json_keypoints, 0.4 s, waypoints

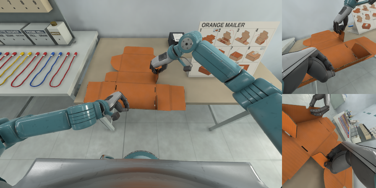R 576 -85 93, 28 -7 -96, 4 100 -6, 0, tips 16 41 122, 22 53 124, 4 54 124. L 378 73 51, 4 -48 -88, -100 -1 -3, 0, tips 14 -32 123, 20 -41 120, 5 -48 125. Base. Head 1 57. Camera 157 1 500, 55 1 -84, 2 -100 0
{"right": {"points": [542.2, -76.9, 207.9, 575.2, -95.1, 93.6, 576.0, -75.2, 92.4], "thumb": [16.0, 41.3, 121.6], "index": [21.7, 53.4, 123.9], "middle": [4.3, 53.5, 123.5]}, "left": {"points": [373.9, 129.8, 156.9, 368.1, 72.7, 51.1, 388.1, 72.9, 51.8], "thumb": [13.8, -31.8, 122.8], "index": [20.0, -41.4, 119.9], "middle": [5.4, -48.3, 124.8]}, "base": [0.0, 0.0, 0.000], "head": [0.017, 0.991]}

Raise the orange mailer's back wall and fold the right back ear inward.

{"right": {"points": [542.1, -65.6, 208.3, 575.0, -91.1, 95.3, 576.0, -71.2, 92.9], "thumb": [19.2, 70.1, 106.2], "index": [18.7, 29.7, 110.5], "middle": [4.9, 42.4, 117.4]}, "left": {"points": [375.8, 130.0, 152.1, 368.7, 73.7, 45.9, 388.7, 74.0, 46.3], "thumb": [21.2, -66.9, 105.8], "index": [19.0, -25.1, 109.3], "middle": [5.1, -38.5, 119.5]}, "base": [0.3, 0.0, 0.000]}
